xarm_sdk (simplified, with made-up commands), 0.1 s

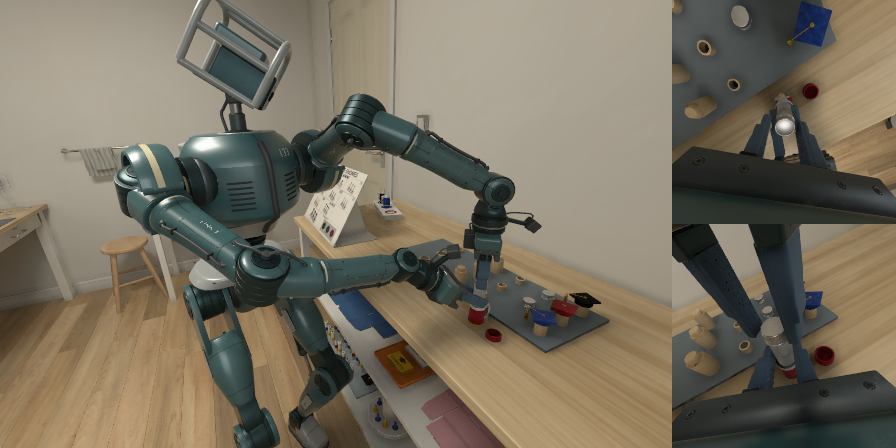R 519 290 67, 55 69 -48, 77 -63 -3, 24. L 520 293 116, 0 0 -100, 43 -90 0, 35. Base. Camera 750 -343 484, -70 62 -34, 68 74 -5
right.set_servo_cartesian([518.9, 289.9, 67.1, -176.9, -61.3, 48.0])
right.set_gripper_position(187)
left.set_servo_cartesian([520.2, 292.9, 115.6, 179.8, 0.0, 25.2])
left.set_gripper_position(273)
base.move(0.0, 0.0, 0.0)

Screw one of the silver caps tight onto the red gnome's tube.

right.set_servo_cartesian([518.9, 289.8, 67.3, -176.9, -61.3, 48.0])
right.set_gripper_position(128)
left.set_servo_cartesian([520.2, 293.0, 115.4, 179.9, 0.1, 25.3])
left.set_gripper_position(126)
base.move(0.1, 0.0, 0.0)
